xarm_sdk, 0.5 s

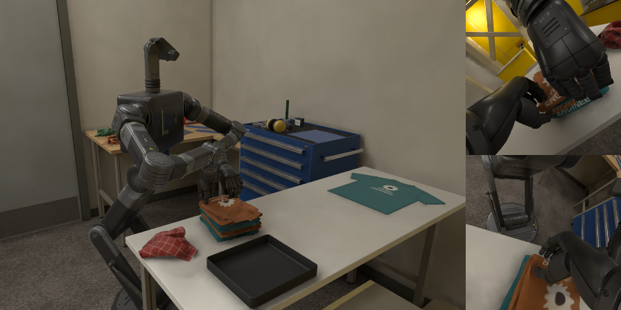R 281 -108 883, 19 -25 -95, -58 75 -31, 28, tips 15 25 124, 21 68 125, 4 68 125, -13 68 122, -27 70 109. L 354 -17 884, 23 -20 -95, -70 64 -31, 28, tips 15 -26 125, 21 -68 125, 4 -69 125, -13 -68 122, -28 -70 109. Base. Camera 805 -1325 1482, -30 91 -29, 95 32 2
right.set_servo_cartesian([280.6, -108.0, 883.3, -162.0, -0.1, -142.4])
right.set_gripper_position(248)
right.move_thumb(15.1, 25.2, 124.3)
right.move_index(21.2, 68.1, 125.1)
right.move_middle(4.1, 68.2, 125.3)
right.move_ring(-12.8, 68.3, 121.8)
right.move_little(-27.4, 70.2, 109.3)
left.set_servo_cartesian([354.0, -17.5, 884.3, -162.1, 0.1, -132.3])
left.set_gripper_position(246)
left.move_thumb(14.7, -25.8, 124.7)
left.move_index(20.7, -68.3, 125.3)
left.move_middle(3.9, -68.9, 125.1)
left.move_ring(-12.6, -68.5, 121.7)
left.move_little(-27.9, -70.5, 109.3)
base.move(0.0, 0.0, 0.0)

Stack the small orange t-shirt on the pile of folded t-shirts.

right.set_servo_cartesian([256.5, -85.2, 879.8, -162.1, 0.0, -142.4])
right.set_gripper_position(246)
right.move_thumb(15.3, 24.9, 124.4)
right.move_index(21.2, 68.3, 125.1)
right.move_ring(-12.7, 68.5, 121.7)
right.move_little(-27.4, 70.5, 109.4)
left.set_servo_cartesian([329.7, 4.3, 880.7, -162.1, 0.1, -132.3])
left.set_gripper_position(253)
left.move_thumb(14.6, -26.3, 124.6)
left.move_index(21.0, -68.7, 125.3)
left.move_middle(3.9, -68.6, 125.1)
left.move_ring(-12.6, -68.9, 121.7)
left.move_little(-27.8, -70.7, 109.3)
base.move(0.1, 0.1, 0.0)
